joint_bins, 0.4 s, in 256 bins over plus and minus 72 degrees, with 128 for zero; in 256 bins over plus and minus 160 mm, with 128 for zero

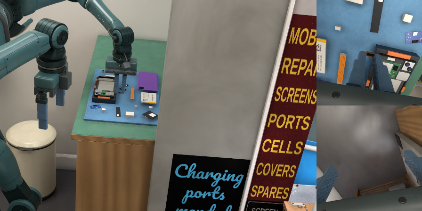R joints 110 55 -90 121 -71 98 -113, 362 -205 262, 0 0 -100, 0 100 0, 110. L joints 100 67 -117 107 -92 72 -40, 420 341 68, 0 0 -100, -98 -18 0, 13. Torso joints 430. Base. Camera 729 -1193 880, -9 87 -48, 98 16 10

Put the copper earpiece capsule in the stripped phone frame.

128 128 128 128 128 128 128 255 131 138 121 141 121 125 133 21 127 128 128 128
